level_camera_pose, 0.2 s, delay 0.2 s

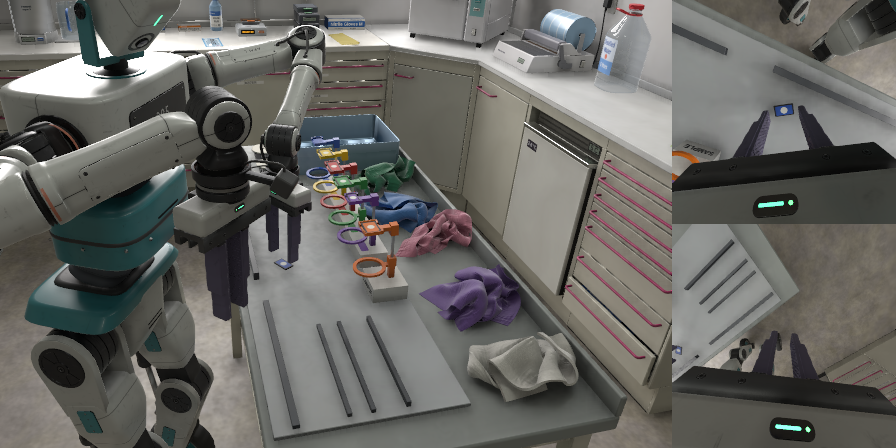R -126 485 640, 0 100 0, -51 0 -86, 24. L -94 693 1108, 0 100 0, -72 0 70, 53. Base. Camera 738, 2 49 87, 100 -3 0
R469621410500600500449500414024 L476673527500600500428500570053 B500500500

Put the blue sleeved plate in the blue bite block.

R468621410 L476679527500600500428500570053
